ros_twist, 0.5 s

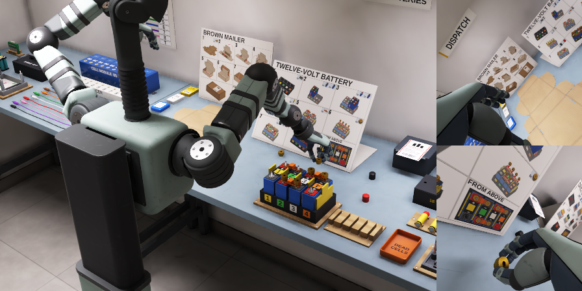R 624 -194 76, 0 0 -100, 73 -69 0, 14, tips 13 27 104, 20 52 105, 5 54 105, -9 34 50. L 434 360 400, 0 0 -100, -100 0 0, 81, tips 13 10 103, 18 -89 104, 3 -89 105, -11 -90 102. Base. Camera -821 -1018 1087, 66 57 -50, 63 -78 -6

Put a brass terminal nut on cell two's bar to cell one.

right_twist: {linear: {x: -0.074, y: 0.001, z: 0.073}, angular: {x: 0.01, y: 0.00, z: 1.94}}
right_gripper: {position: 0.000}
right_thumb: {thumb_x: -0.002, thumb_y: 0.001, thumb_z: 0.000}
right_index: {index_x: 0.000, index_y: 0.000, index_z: 0.000}
right_middle: {middle_x: 0.000, middle_y: 0.000, middle_z: 0.000}
right_ring: {ring_x: 0.000, ring_y: 0.002, ring_z: -0.003}
left_twist: {linear: {x: 0.000, y: 0.000, z: 0.000}, angular: {x: 0.00, y: 0.00, z: 0.00}}
left_gripper: {position: 0.081}
left_thumb: {thumb_x: 0.000, thumb_y: 0.000, thumb_z: 0.000}
left_index: {index_x: 0.000, index_y: 0.000, index_z: 0.000}
left_middle: {middle_x: 0.000, middle_y: 0.000, middle_z: 0.000}
left_ring: {ring_x: 0.000, ring_y: 0.000, ring_z: 0.000}
cmd_vel: {linear: {x: 0.000, y: 0.000}, angular: {z: 0.000}}
